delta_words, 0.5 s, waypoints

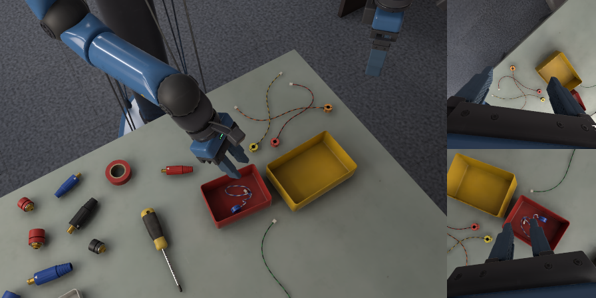R -5 775 374, 45 87 -22, -44 0 -90, 30. L 294 660 574, 5 99 -11, -36 -8 -93, 94. Camera 907, -4 88 47, 100 5 0

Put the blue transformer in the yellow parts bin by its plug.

R right 1 down 30 L down 30 away 1
